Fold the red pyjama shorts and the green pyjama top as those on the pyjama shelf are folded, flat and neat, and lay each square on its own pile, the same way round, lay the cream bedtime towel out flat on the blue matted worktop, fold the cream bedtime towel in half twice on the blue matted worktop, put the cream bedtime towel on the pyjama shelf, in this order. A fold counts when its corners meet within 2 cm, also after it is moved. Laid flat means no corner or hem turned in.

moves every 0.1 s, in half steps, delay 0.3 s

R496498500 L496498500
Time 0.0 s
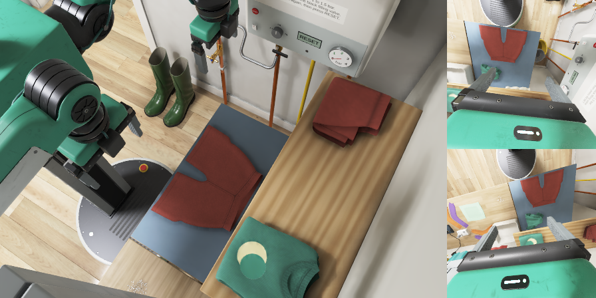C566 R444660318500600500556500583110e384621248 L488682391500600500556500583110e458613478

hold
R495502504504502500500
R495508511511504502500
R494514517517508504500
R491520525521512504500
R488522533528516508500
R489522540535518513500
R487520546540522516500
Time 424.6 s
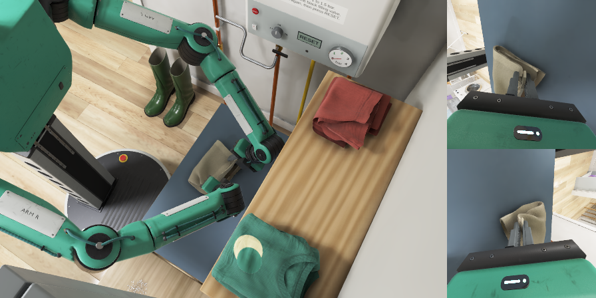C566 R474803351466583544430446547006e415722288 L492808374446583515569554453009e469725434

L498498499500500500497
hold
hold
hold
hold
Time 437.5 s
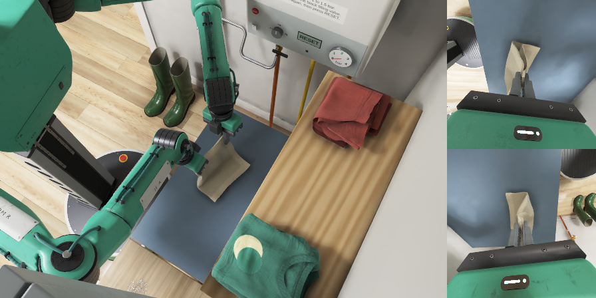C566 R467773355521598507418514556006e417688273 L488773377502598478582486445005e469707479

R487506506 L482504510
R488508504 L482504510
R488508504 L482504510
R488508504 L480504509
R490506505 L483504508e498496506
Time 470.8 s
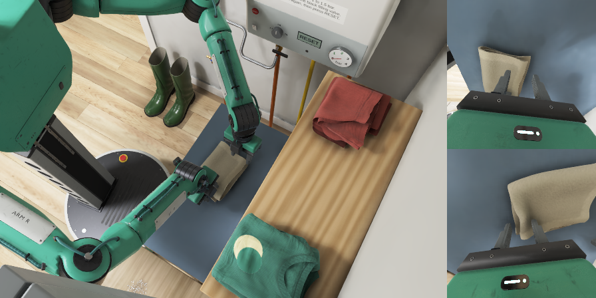C566 R474806347519598508558483580044e414710276 L500795371494598483583495444048e471714464

R498462499e503474492
R497476501
hold
hold
hold
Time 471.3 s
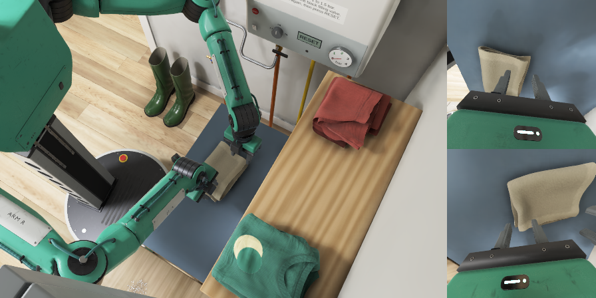C566 R474799346519598508558483580044e414706274 L500795371494598483583495444048e471714464

R491494504497486501500 L498498496500500500494
R483488508493472500500 L499498494501500498488
R481484511491466499500 L500498493503500499500
R483484513490468501503 L500498493502500501494
R484486511488468500500 L502498494502500501500
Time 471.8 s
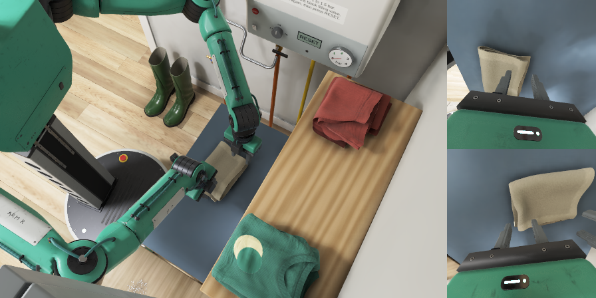C566 R473798347518598507552484584044e414705274 L500795371494598483583495444036e471714464

R482488510488466500500e511480512 L502498494502500501494
R482490510490466501500e511480512 L500500493
R485488509491468499500e510484511 L500500493503500499494
R484490511490468501500e510486514 L499500494
R485488509490468501500e510484514 L500498493502500501494
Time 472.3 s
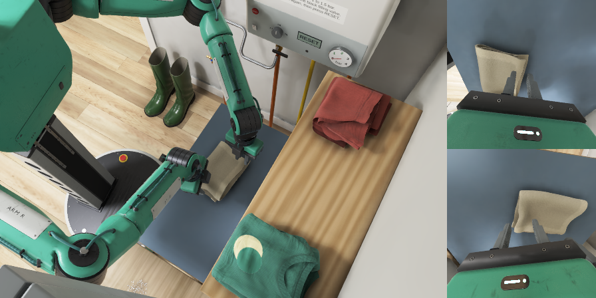C566 R469794350517599503521494598047e418698277 L501795369493599485583497444024e472715461

R485490509490466501500e509488513 L499500494502500501500
R485494509490466501503e509488513 L499500494502500501496
R485494509491468499500e511484516 L499500494503500499500
R486494510491468499500e509488515 L499500494503500499494
R487494509490468501500e509488515 L499500494
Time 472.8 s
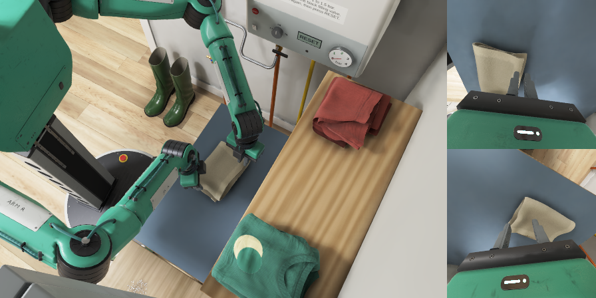C566 R466792353516599499493502600047e420695280 L501796368493599487583498444005e472715459

R486498508490468501500 L498502496502500501500
R486498508492468495500 L499502497
R486496510490470489503 L499500497503500499500
R486498510490472486500 L498502496
R486498510491472487500 L496502495501500498500
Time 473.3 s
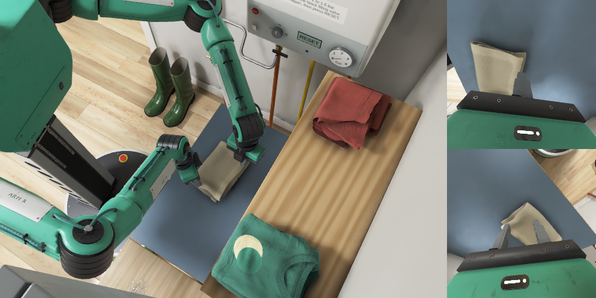C566 R463792355517598495464511593050e422691284 L502797367492599488583500444000e473715456

R486500508491472487500 L496504495
R487500509492472486500e505490510 L496506495501500498500
R487498509492472486500e505488510 L498506496
R488498507491472487503e506492516 L498506499
R488500507491472487500 L498508499503500499500
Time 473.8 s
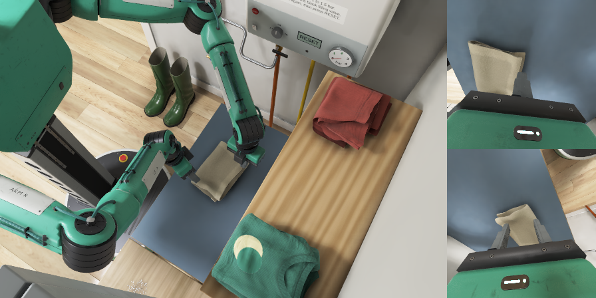C566 R459792358532595494441525577053e424688287 L502798365493599490583500444000e473716454

R490500508491472487500 L497508498
R491500506490472486500e498516499 L497508498501500498500
R492500505491474487500e493526488 L497510498501500498500
R493502503494484491500e495520490 L497512498
R494500501497494493500 L497514498
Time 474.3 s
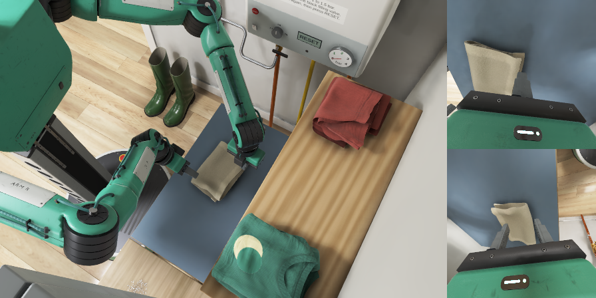C566 R458792360544589496427539557056e425688289 L502801365494599491583500444000e472717452

R493502503498500496500 L497518501
R495502504498502496500 L497520501
R496502502498500496500 L497524501
R497502501498500496500 L497524501e497508486
R497500501 L498514499
